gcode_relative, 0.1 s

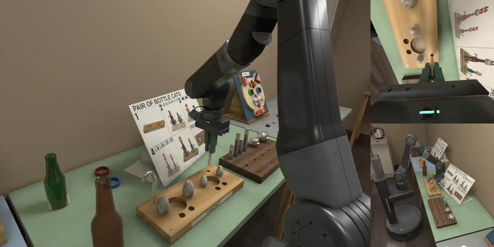R 420 -277 122, -1 -3 -100, 98 -20 0, 11. Base. Camera 124 390 483, 48 -80 -35, -85 -53 5

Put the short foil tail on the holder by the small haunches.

G91 G1 X-0.1 Y0.0 Z-4.1 A0.0 B0.0 C0.0 S7.2
